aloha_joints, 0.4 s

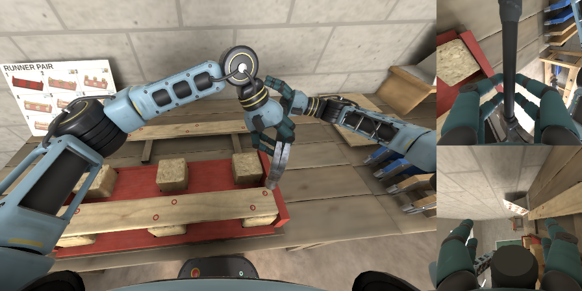R joints 83 54 -99 73 11 52 -105, 612 -165 185, 33 94 -3, -8 0 -100, 112, tips 19 -66 131, 19 65 131, -19 65 132, -19 -65 132. L joints 86 7 -73 86 -75 76 -30, 390 -156 197, -23 -54 -81, -23 -78 58, 13, tips 18 14 130, 19 -15 131, -19 -15 131, -19 14 130. Torso joints 630. Base. Head 0 50. Camera 132 -2 513, 63 0 -77, 0 -100 0
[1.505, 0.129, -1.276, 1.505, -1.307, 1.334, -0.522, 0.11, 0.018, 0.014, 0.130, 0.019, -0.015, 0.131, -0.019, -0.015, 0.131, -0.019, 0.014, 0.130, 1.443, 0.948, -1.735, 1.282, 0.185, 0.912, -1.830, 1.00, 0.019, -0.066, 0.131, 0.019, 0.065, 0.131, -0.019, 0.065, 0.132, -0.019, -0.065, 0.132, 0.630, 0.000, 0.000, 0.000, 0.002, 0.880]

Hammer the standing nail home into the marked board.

[1.506, 0.130, -1.274, 1.506, -1.304, 1.336, -0.522, 0.00, 0.018, -0.010, 0.118, 0.019, 0.022, 0.107, -0.019, 0.020, 0.108, -0.019, -0.020, 0.109, 1.445, 0.988, -1.750, 1.363, 0.214, 0.898, -1.890, 1.00, 0.019, -0.066, 0.131, 0.019, 0.066, 0.131, -0.019, 0.066, 0.131, -0.019, -0.066, 0.131, 0.631, 0.000, 0.000, 0.000, 0.000, 0.881]
